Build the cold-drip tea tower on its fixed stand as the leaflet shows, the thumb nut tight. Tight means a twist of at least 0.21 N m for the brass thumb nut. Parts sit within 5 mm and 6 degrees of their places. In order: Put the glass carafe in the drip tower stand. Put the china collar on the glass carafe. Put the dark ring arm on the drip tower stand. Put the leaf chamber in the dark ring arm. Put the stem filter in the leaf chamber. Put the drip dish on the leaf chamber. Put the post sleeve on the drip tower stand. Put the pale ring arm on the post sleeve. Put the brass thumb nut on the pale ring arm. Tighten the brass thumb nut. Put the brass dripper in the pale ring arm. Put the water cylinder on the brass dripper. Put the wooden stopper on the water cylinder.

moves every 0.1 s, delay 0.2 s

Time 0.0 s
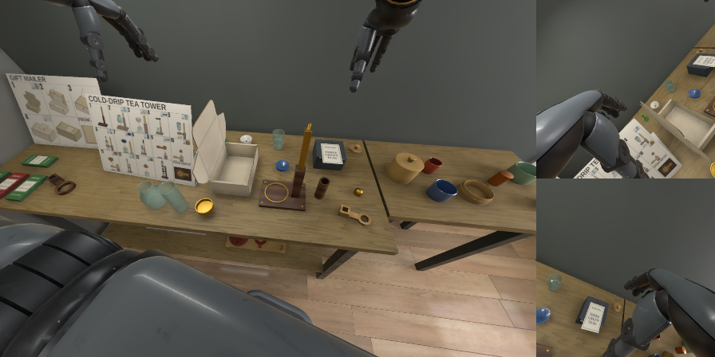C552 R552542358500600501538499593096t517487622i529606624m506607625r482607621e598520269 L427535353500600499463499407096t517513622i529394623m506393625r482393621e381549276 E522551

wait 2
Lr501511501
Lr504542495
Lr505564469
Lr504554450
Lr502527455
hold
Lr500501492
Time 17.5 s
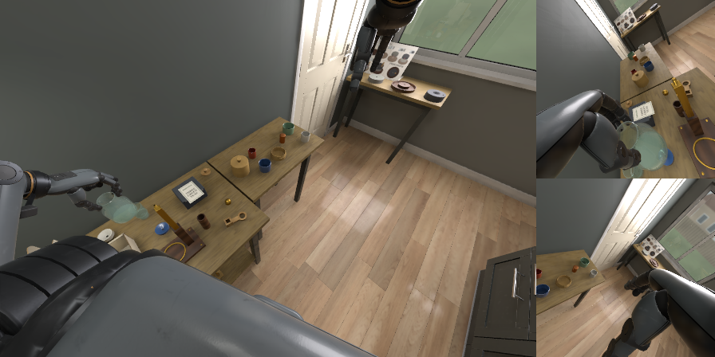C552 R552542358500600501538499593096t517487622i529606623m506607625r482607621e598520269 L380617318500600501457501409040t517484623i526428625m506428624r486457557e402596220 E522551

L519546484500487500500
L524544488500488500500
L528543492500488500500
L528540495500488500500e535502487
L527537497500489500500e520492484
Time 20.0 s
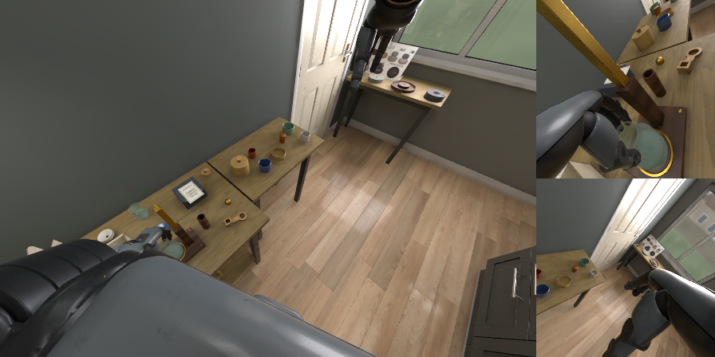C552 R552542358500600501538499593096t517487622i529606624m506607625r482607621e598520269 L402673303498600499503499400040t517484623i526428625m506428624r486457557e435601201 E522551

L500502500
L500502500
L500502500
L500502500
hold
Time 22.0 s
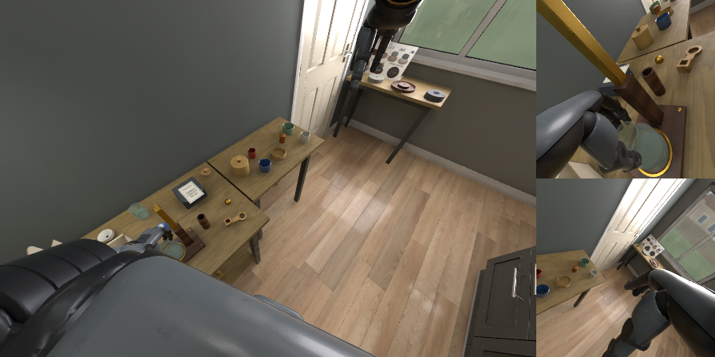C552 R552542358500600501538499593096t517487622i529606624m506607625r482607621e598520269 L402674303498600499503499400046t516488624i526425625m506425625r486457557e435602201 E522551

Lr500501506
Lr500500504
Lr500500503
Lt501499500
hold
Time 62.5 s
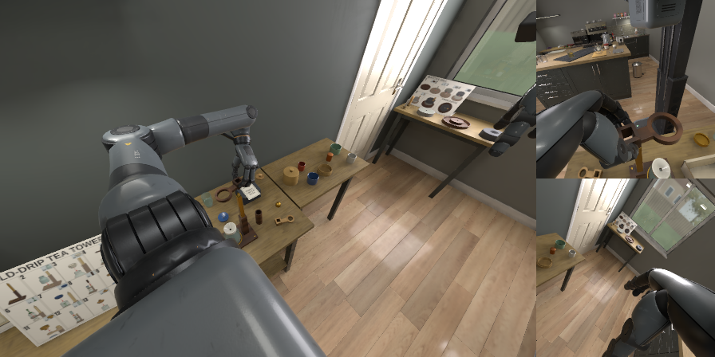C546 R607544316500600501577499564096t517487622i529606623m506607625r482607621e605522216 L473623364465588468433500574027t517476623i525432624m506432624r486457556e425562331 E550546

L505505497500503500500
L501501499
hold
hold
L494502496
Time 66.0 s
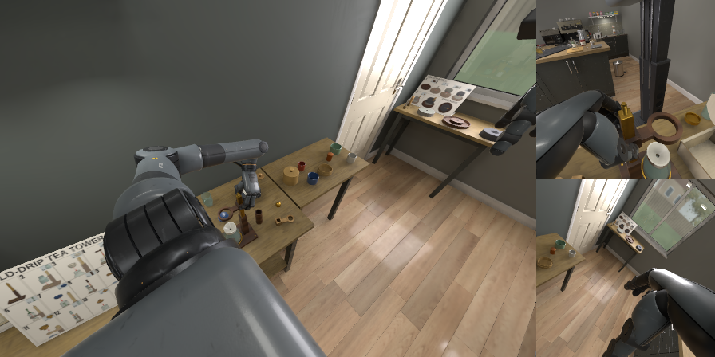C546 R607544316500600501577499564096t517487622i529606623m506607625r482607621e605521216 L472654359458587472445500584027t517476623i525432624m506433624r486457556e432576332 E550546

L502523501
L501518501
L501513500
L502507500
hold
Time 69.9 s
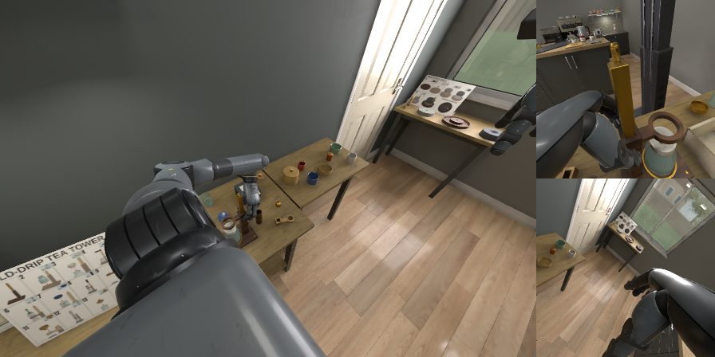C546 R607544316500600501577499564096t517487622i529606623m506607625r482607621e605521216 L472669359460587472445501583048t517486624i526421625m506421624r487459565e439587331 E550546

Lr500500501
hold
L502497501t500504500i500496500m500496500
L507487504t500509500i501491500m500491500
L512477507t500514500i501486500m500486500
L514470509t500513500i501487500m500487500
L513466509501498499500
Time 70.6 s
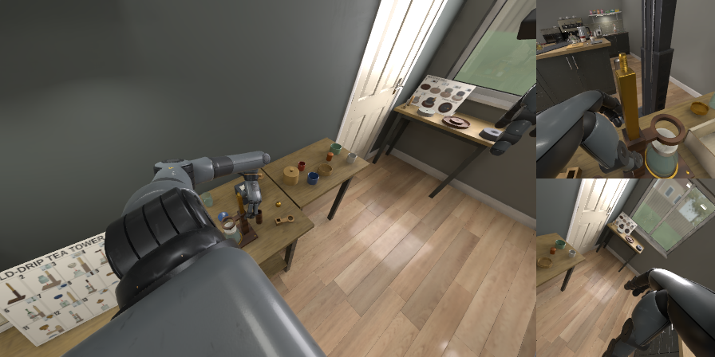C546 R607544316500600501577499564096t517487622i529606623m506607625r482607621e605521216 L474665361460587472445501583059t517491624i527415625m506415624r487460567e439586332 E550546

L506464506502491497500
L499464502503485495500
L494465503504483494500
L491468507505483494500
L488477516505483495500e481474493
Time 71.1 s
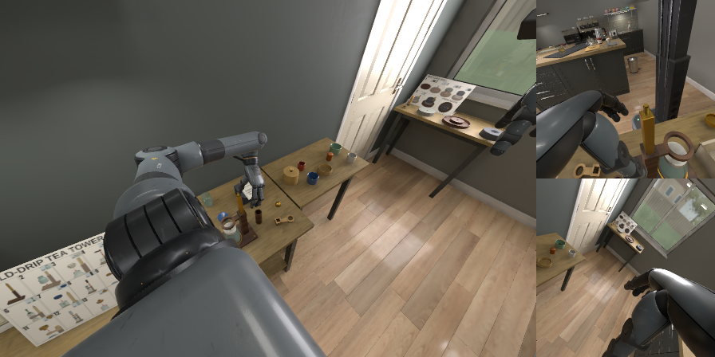C546 R607544316500600501577499564096t517487622i529606623m506607625r482607621e605521216 L478646364469591471433500574081t517502624i528405625m506405624r487460567e432577332 E550546

L485488523505483496500
L484501527506484496500
L483512528506484496500
L482518527506483496500
L482519525507483497500
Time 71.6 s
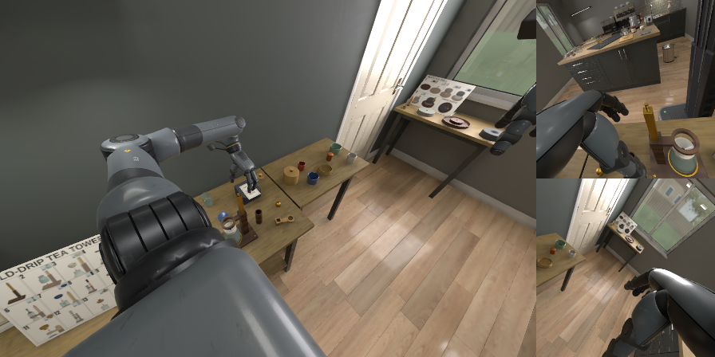C546 R607544316500600501577499564096t517487622i529606623m506607625r482607621e605521217 L471639375486596474413500549081t517502624i528404625m506405624r487460567e422566329 E550546

L482519523508484498500
L481520521508484498500
L480520519508484499500e494506493
L478520518508484499500e493503491
L476521516508483500500
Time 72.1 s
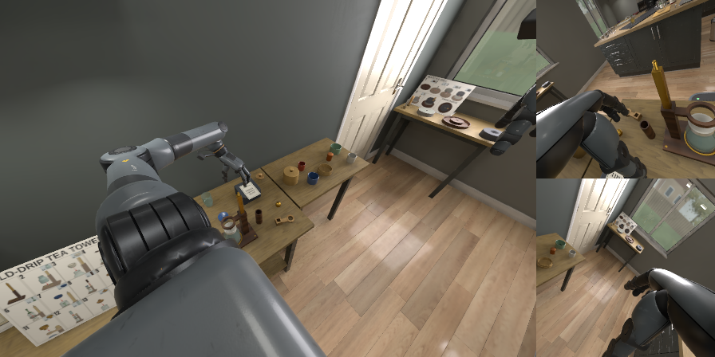C546 R607544316500600501577499564096t517487622i529606623m506607625r482607621e605521216 L461650389498599485402501519081t517502624i528404625m506405624r487460567e421572325 E550546

L474521513508483500500
L473520510508484500500
L472519507508484501500
L471519505508483502500
L471519504508483502500
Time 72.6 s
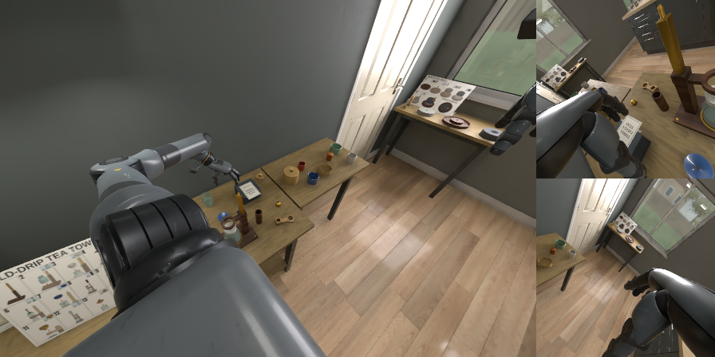C546 R607544316500600501577499564096t517487622i529606623m506607625r482607621e605521216 L447662397501600499401501487081t517502624i528404625m506405624r487460567e417575320 E550546

L471519503508484502500
L471519502507484503500
L472519502507484503500e493502488
L473519502507484503500
L475519502507484504500
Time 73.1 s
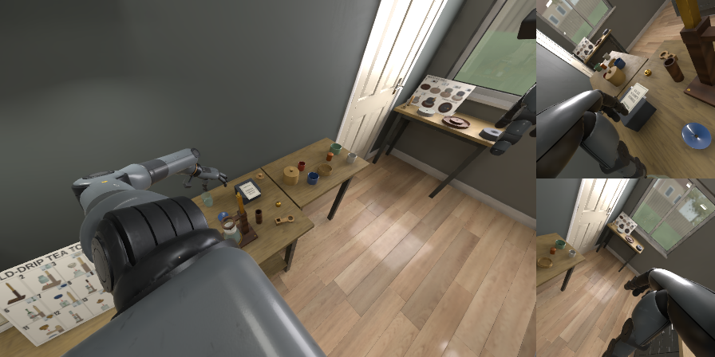C546 R607544316500600501577499564096t517487622i529606623m506607625r482607621e605521216 L430672400494599512410500457081t517502624i528404625m506405624r487460567e411578311 E550546

L479519502505486504500
L484517501503492503500
L490513501502496501500
L496507501
L499502500
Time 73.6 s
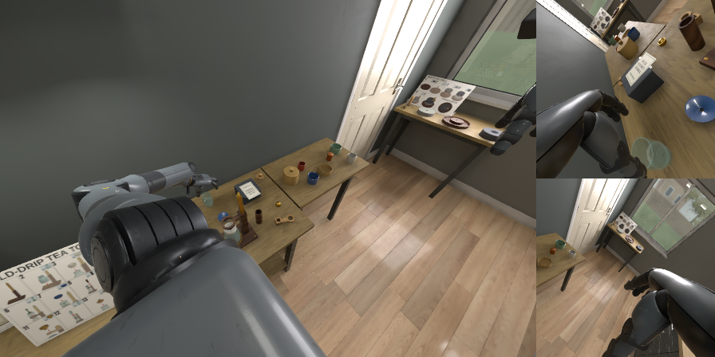C546 R607543316500600501577499564096t517487622i529606623m506607625r482607621e605521217 L418682401485597519422500437081t517502624i528404625m506405624r487460567e410581308 E550546

hold
hold
hold
L493509502500500501500t500501500i500501500m500501500
L487518503t500497500i500505500m500505500
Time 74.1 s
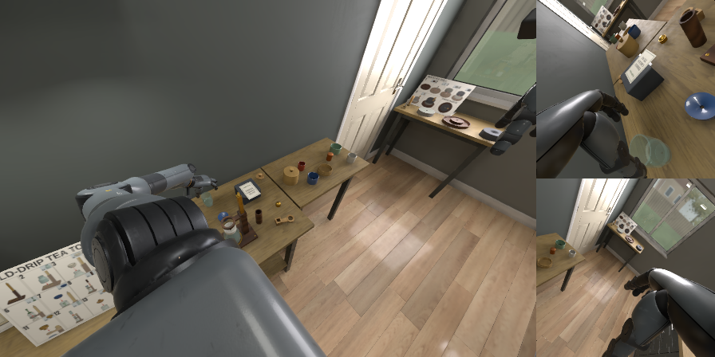C546 R607544316500600501577499564096t517487622i529606623m506607625r482607621e605521217 L417683401485597519423500436081t517502624i528404625m506405624r487460567e411583308 E550546

L489522504
L494521505i500505500m500504500
L497517504t500497500i500502500m500502500
L498513502500500501500t500501500
L499507501t500496500i500503500m500503500r500500499
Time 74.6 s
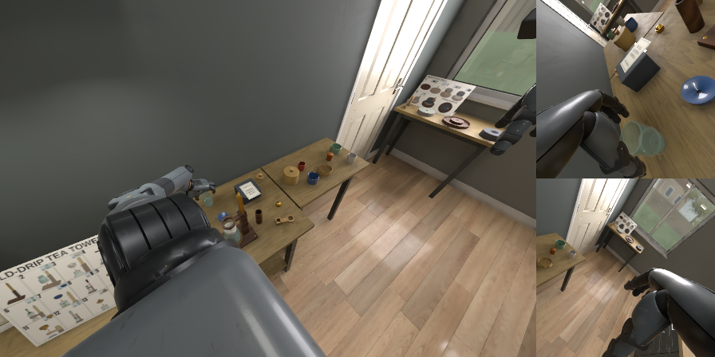C546 R607543316500600501577499564096t517487622i529606623m506607625r482607621e605521216 L413693402485597519423500436073t517499624i528410625m506409624r487460567e420593311 E550546

Lt500500499i500501500m500501500r500501500
Lt500498500i500502500m500502500r500500499
Li500499500m500499500r500500501
Lt500497500i500503500m500503500
Lt500496500i500505500m500505500
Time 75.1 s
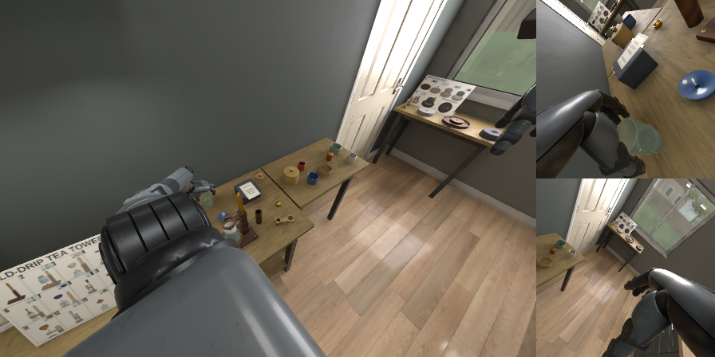C546 R607543316500600501577499564096t517487622i529606623m506607625r482607621e605521217 L413696403484597519423500437069t517497624i527412625m506412624r487460566e425595315 E550546

hold
Lt500496500i500505500m500505500
Lt500496500i500505500m500505500
Lt500496500i500505500m500505500
Lt499496500i500505500m500505500
Lt499496500i500505500m500505500
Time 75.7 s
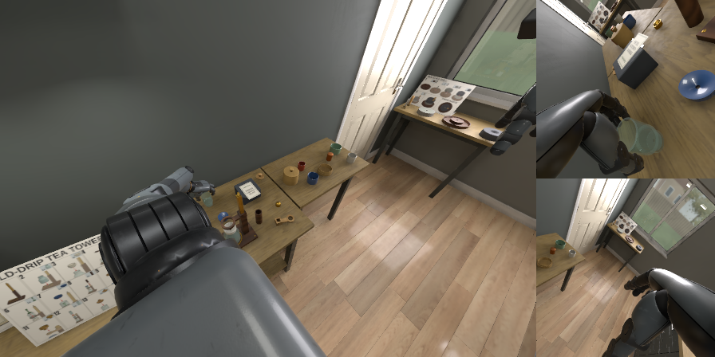C546 R607544316500600501577499564096t517487622i529606623m506607625r482607621e605521216 L413696403484597519423499436057t517492624i527418625m506418625r487460567e425595315 E550546

Lt500496500i500501500m500505500
Lt500501500i500499500m500505500
Lt501500500i500501500m500501500
Lt500493499i500505499m500502499r500500499
Lt501484498i499508499m500505498r500500497
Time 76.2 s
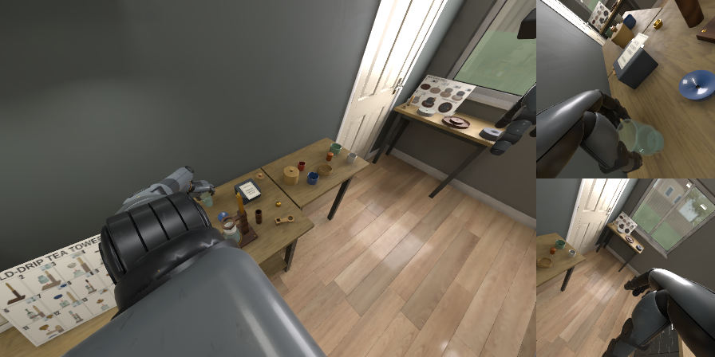C546 R607544316500600501577499564096t517487622i529606623m506607625r482607621e605521216 L413696403484597519423500436049t517489624i526421625m506424625r487460567e425595315 E550546

Lt501479498i499509499m500508498
Lt501481498i499509499r500500497
Lt501481498i499511499m500510498r500500497
Lr500500497
Lr500500497
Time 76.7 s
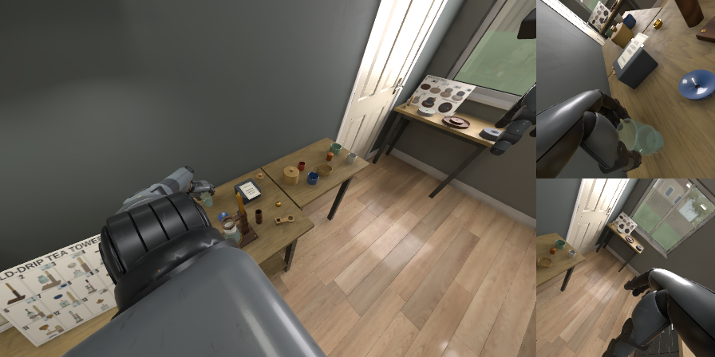C546 R607544316500600501577499564096t517487622i529606623m506607625r482607621e605521216 L413696403484597519423499436046t517486624i526422625m506425624r487460564e425595315 E550546

hold
L500498500t502480497r500500497
L500487499500502500500
L499474499500505500500
L500462497500510500500r500499498e472474489
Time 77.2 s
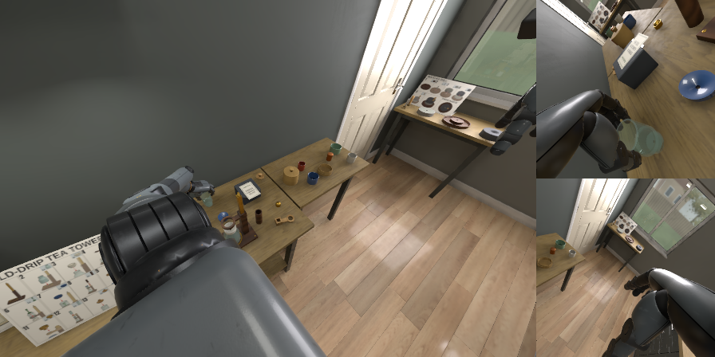C546 R607544316500600501577499564096t517487622i529606623m506607625r482607621e605521216 L413695403484597519423499436046t516487624i526423625m506426625r487460560e425595315 E550546

L501453494500515500500e472468490
L502451487500518500500e472467486
L503453480500519500500r500499499e473467481
L506458470500519499500e474468476
L508464462500519499500
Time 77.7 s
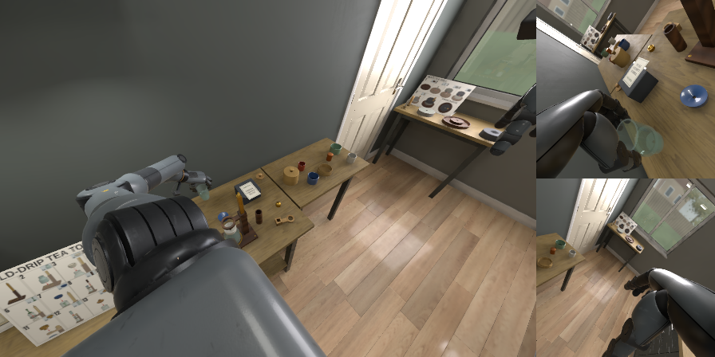C546 R607544316500600501577499564096t517487622i529606623m506607625r482607621e605521216 L413675400487597522411499454046t516487624i526423625m506426625r487459557e410581308 E550546

L509472456500518500500
L511478452500518500500e484488463
L515480453500519499500e489502459
L520480457500519499500e494511459
L527480461500519500500e499517464
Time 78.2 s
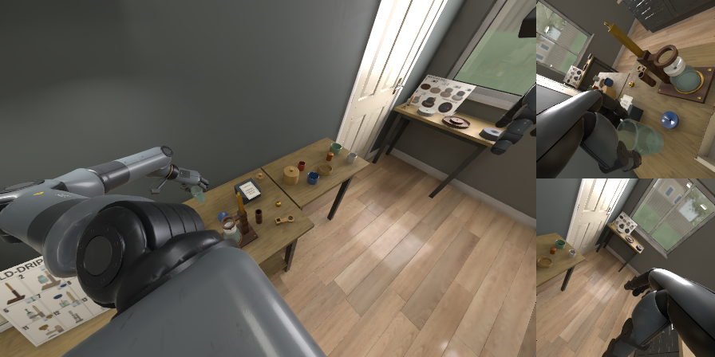C546 R607543316500600501577499564096t517487622i529606623m506607625r482607621e605521217 L418656380496597526401499488046t516487624i526423625m506425625r487458557e398566291 E550546

L532480465499519500500e503520470
L537481470499518500500e506523478
L541482475500518500500e509527485
L542485479500518500500e513532491
L540490481500517500500e515533497
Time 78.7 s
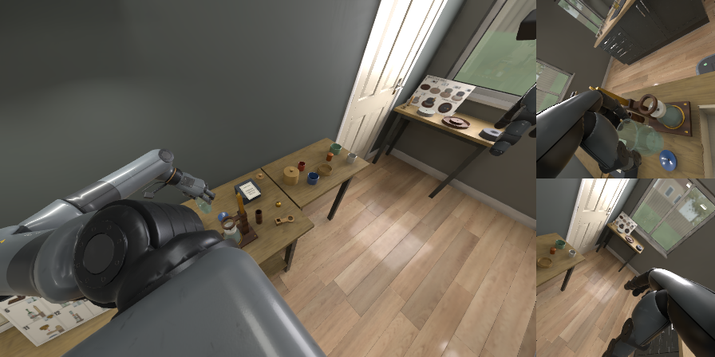C546 R607544316500600501577499564096t517487622i529606623m506607625r482607621e605522217 L434646359505597525403499524046t516487624i526423625m506426625r487458557e397575272 E550546

L534501485500514500500e511523502
L527510489500511500500
L516515493500508500500
L507515497500504500500
L502509499
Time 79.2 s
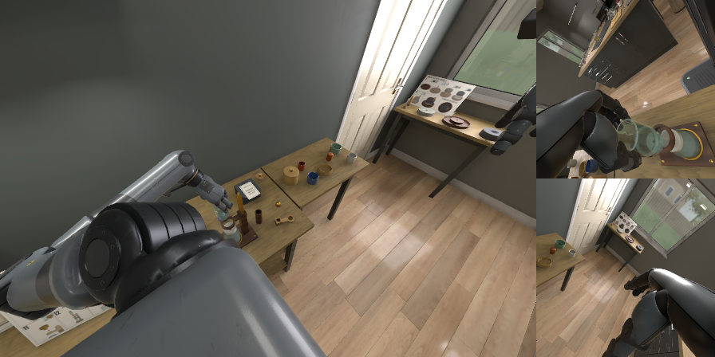C546 R607544316500600501577499564096t517487622i529606623m506607625r482607621e605521217 L454644349512597523414498551046t516487624i526423625m506426625r487458557e402588271 E550546

hold
L500500499
hold
L501500499499500500500
L501502500498500500500
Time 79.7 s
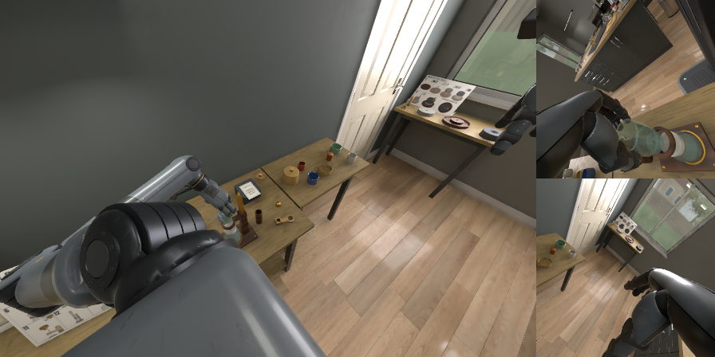C546 R607543316500600501577499564096t517487622i529606623m506607625r482607621e605521216 L456648348512597523416498554046t516487624i526423625m506426625r487458557e403589271 E550546

L501504500497500501500
L501505500
L500505500
L500504500
L500504499
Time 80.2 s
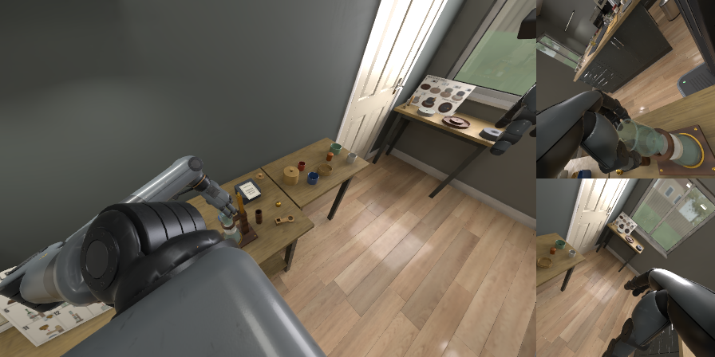C546 R607544316500600501577499564096t517487622i529606623m506607625r482607621e605521216 L457650348511597519416499554046t516487624i526423625m506426625r487458557e403589273 E550546

L500505499
L500505500
L500505500
L500505500
L500505500
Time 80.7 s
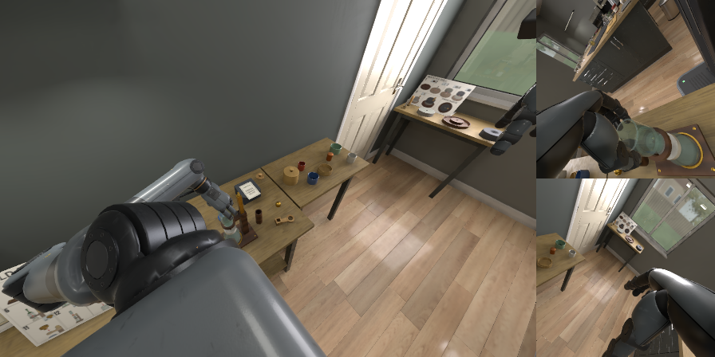C546 R607543316500600501577499564096t517487622i529606623m506607625r482607621e605521217 L457653348512597520416499554046t516487624i526423625m506426625r487458557e404590273 E550546

L501505500
L501505500
L500504499
L499504499
L500505500
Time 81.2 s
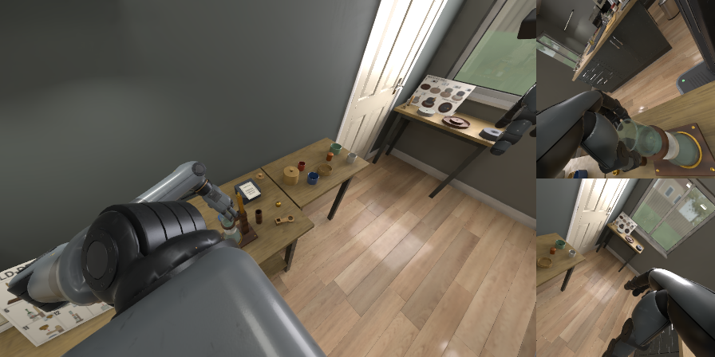C546 R607543316500600501577499564096t517487622i529606623m506607625r482607621e605521216 L457656348511597520416499554046t516487624i526423625m506426625r487458557e405591274 E550546

L500505500
L500505500
L500504500
L500502500
L500501499
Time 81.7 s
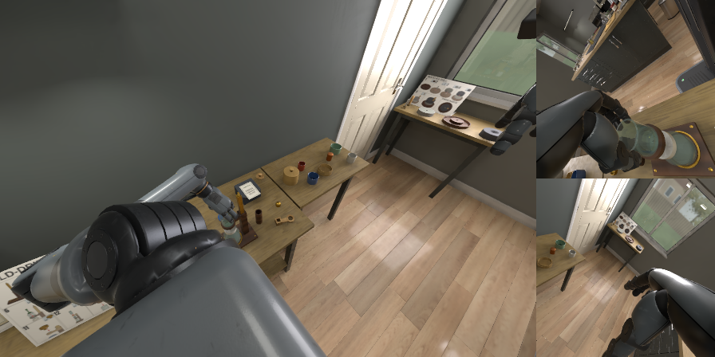C546 R607544316500600501577499564096t517487622i529606623m506607625r482607621e605521216 L457659348511597520416499554046t516487624i526423625m506426625r487458557e405592274 E550546

L500502499
hold
L500499500
hold
hold
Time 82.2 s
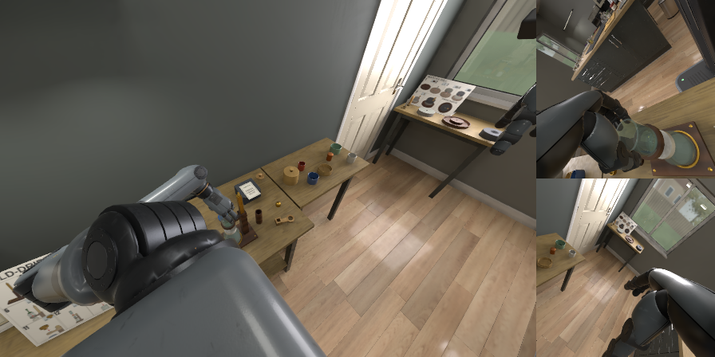C546 R607543316500600501577499564096t517487622i529606623m506607625r482607621e605521217 L457660348512597520416499554046t516487624i526423625m506426625r487458557e405592274 E550546

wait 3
L501500500t501485498i499508499m500507498r500499500
Lt500495500i500503500m500502500
Lt500501500i500499500m500499500r500501500
Lt500501500i500498500r500501500
Lt500501500i500498500m500498500
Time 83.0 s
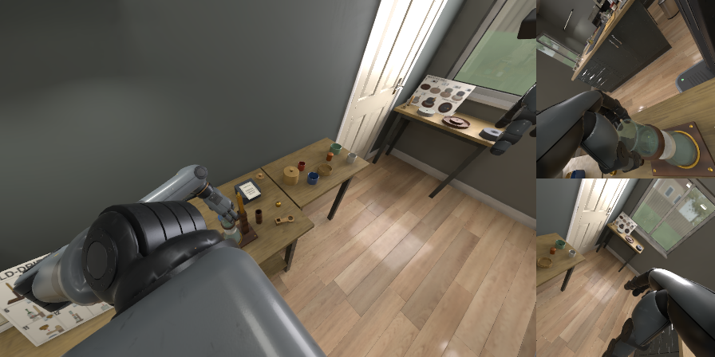C546 R607543316500600501577499564096t517487622i529606623m506607625r482607621e605521217 L457660348511597520416499554047t516488624i526423625m506425625r486457557e405592274 E550546

Lt500502500i500497500m500497500
Lt500505500i501494500m500493500r500500502
Lt501510500i501490500m500487500r500501505
Lt501507500r500501505
Lt501503500r500501506
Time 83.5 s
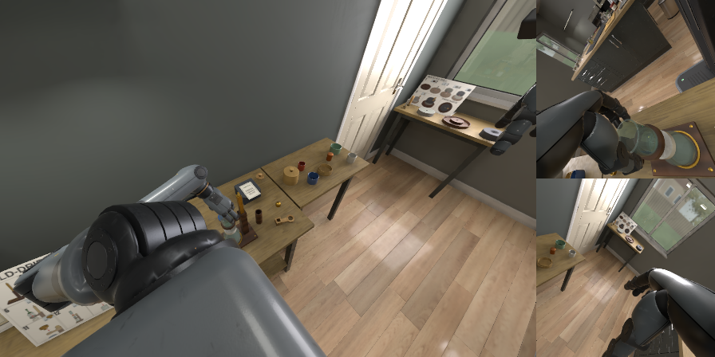C546 R607544316500600501577499564096t517487622i529606623m506607625r482607621e605521216 L457660348511597520416499554057t516492624i527418625m506420625r487458557e405592274 E550546

Lt500499500r500501505
Lr500500504
Lr500500503
hold
hold
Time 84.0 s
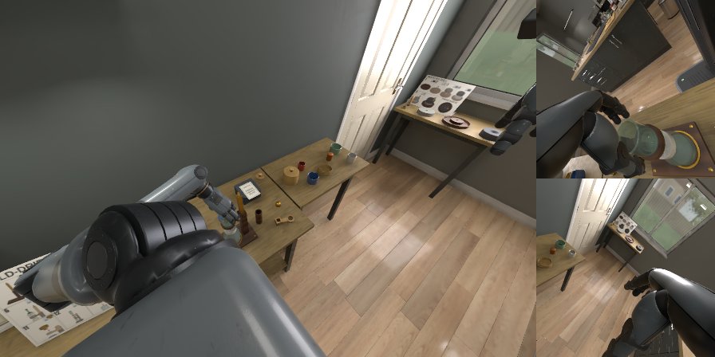C546 R607544316500600501577499564096t517487622i529606623m506607625r482607621e605521216 L457660348511597520416499554069t517497624i527411625m506411625r487460566e405592274 E550546

L500488499
L499475499499499500500
L499464498498496501500
L499456496497491502500
L499451495496489502500e497495490
L499449497495488501500e501502493
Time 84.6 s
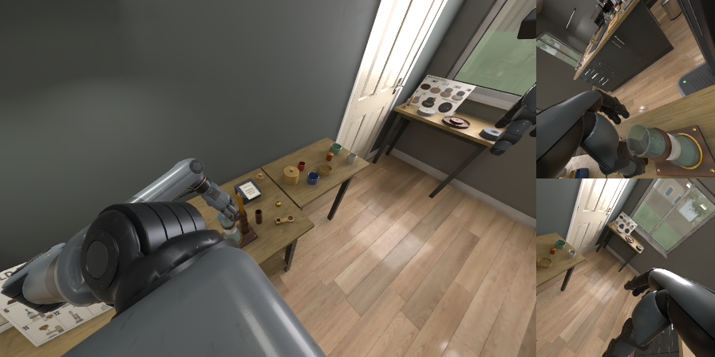C546 R607544316500600501577499564096t517487622i529606623m506607625r482607621e605521216 L457650348510598519414499551069t517497624i527411625m506410625r487460567e403589273 E550546

L500450505495487501500e500500504
L502455516495488502500
L504470533495488501500
L506486546495487500500
L508498552495488501500
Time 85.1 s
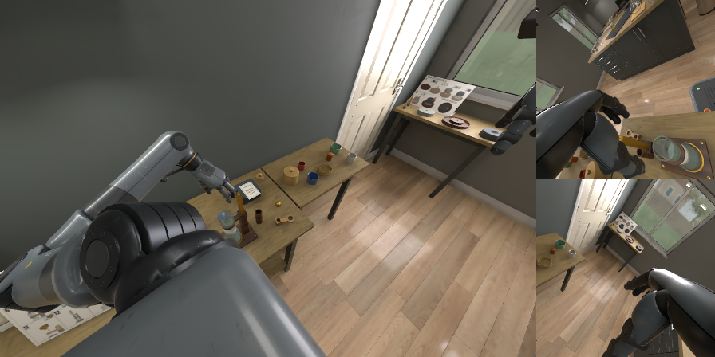C546 R607543317500600501577499564096t517487622i529606623m506607625r482607621e605521217 L456623350503599513405499531069t517497624i527411625m506410625r487460567e402587274 E550546

L509506553496488501500
L508509549497488500500
L507510543497489500500
L506510536497491500500
L505510530498493500500
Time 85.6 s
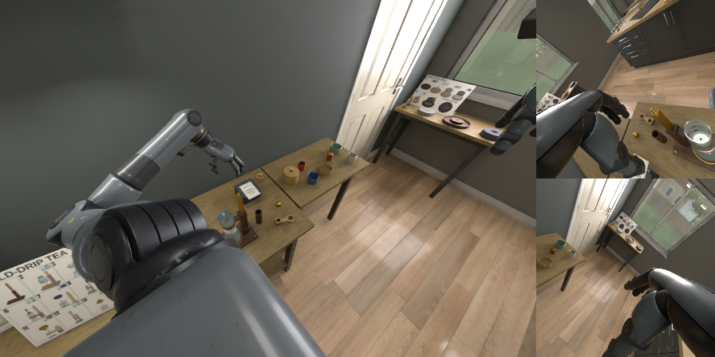C546 R607543316500600501577499564096t517487622i529606623m506607625r482607621e605521216 L460621375500600504400500508069t517497624i527411625m506410625r487460567e407586297 E550546

L503510522500495500500
L502510515
L501507507501499500500
hold
hold
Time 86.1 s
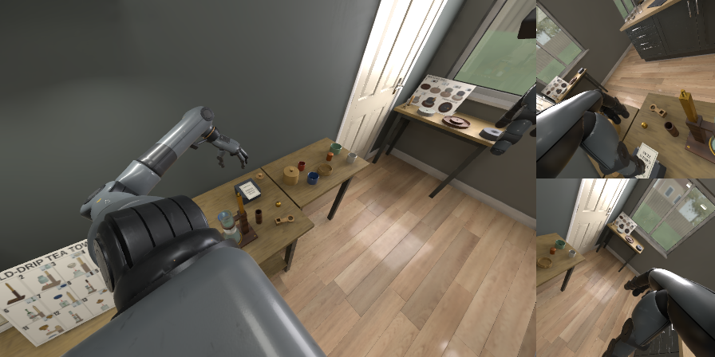C546 R607543316500600501577499564096t517487622i529606623m506607625r482607621e605521216 L463627390500600500400500496069t517497624i527411625m506410625r487460567e413585309 E550546

L500499500500500500500
L500500500
B499500500
B493500500
B481500500
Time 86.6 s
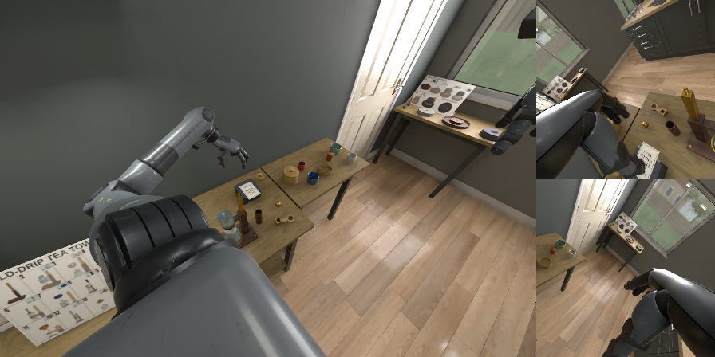C546 R607543316500600501577499564096t517487622i529606623m506607625r482607621e605521217 L463627391500600500400500496069t517497624i527411625m506410625r487460567e413586310 E550546

B468500500
B456500501
B447500501
B441500501
B440500500
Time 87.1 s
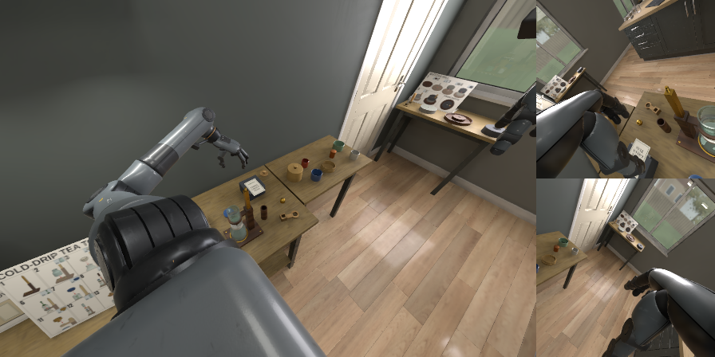C547 R607544316500600500577500564096t517487622i529606623m506607625r482607621e604521215 L462628390499600499400499496069t517497624i527411625m506410625r487460567e412585308 E550546

B441500500
B445500500
B453500500
L501500501 B463500500
B475500500
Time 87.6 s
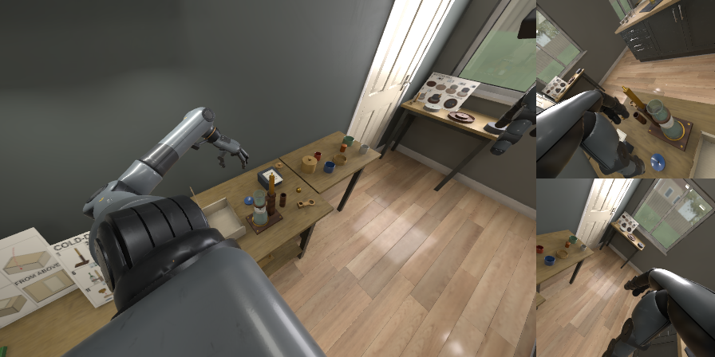C546 R607543317500600501577499564096t517487622i529606623m506607625r482607621e606521217 L463628391500600500400500496069t517497624i527411625m506410625r487460567e414586310 E550546

B488500500
hold
hold
hold
hold
